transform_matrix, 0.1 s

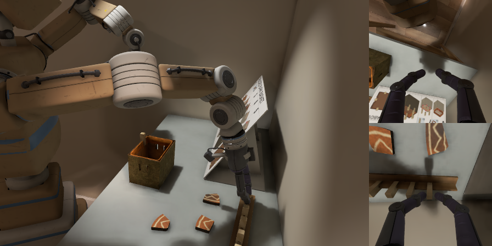R 586 -422 59, 26 -23 -94, 67 75 0, 16, tips 0 -17 146, 0 16 147. L 424 66 162, 15 0 -99, 23 97 3, 20, tips 0 19 146, 0 -18 146. Base. Camera 217 -835 495, 36 84 -41, 93 -37 6
right matrix: -0.700 0.667 0.257 0.586 0.626 0.745 -0.230 -0.422 -0.345 0.000 -0.939 0.059; gripper: 0.016; thumb: 0.000 -0.017 0.146; index: 0.000 0.016 0.147
left matrix: -0.962 0.229 0.147 0.424 0.232 0.973 -0.001 0.066 -0.143 0.033 -0.989 0.162; gripper: 0.020; thumb: 0.000 0.019 0.146; index: 0.000 -0.018 0.146
base: 0.000 0.000 0.000

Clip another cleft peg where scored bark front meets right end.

right matrix: -0.700 0.666 0.258 0.585 0.625 0.746 -0.229 -0.423 -0.345 0.001 -0.939 0.060; gripper: 0.007; thumb: 0.000 -0.012 0.146; index: 0.000 0.010 0.147
left matrix: -0.962 0.229 0.147 0.424 0.232 0.973 0.000 0.066 -0.143 0.034 -0.989 0.162
